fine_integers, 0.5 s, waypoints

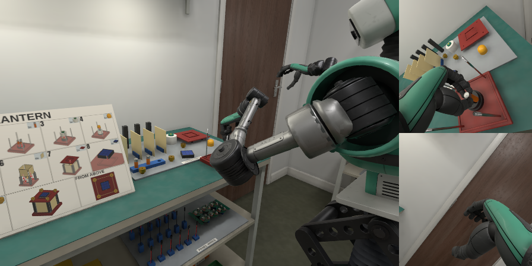R 567 -381 331, 64 -1 -77, 77 0 64, 71, tips 15 4 125, 21 90 125, 4 90 125, -12 90 122, -27 91 109. L 516 51 102, -1 1 -100, -98 -18 0, 6, tips 16 -36 124, 24 -58 125, 6 -56 125, -10 -42 56, -22 -42 51. Base. Camera -88 733 416, 73 -61 -30, -63 -77 4
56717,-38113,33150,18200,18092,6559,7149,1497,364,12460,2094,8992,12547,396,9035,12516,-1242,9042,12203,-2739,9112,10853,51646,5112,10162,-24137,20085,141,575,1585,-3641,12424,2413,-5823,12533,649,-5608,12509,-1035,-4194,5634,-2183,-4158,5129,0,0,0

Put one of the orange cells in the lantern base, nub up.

56720,-38073,33157,18197,18092,6557,7152,1546,461,12425,2093,9010,12546,399,9052,12518,-1238,8975,12197,-2765,9285,10834,51672,5569,10059,-24184,20132,21,0,1648,-4682,12101,2304,-5331,12359,607,-5135,12258,-1055,-4219,5606,-2115,-4070,5191,-11,5,3
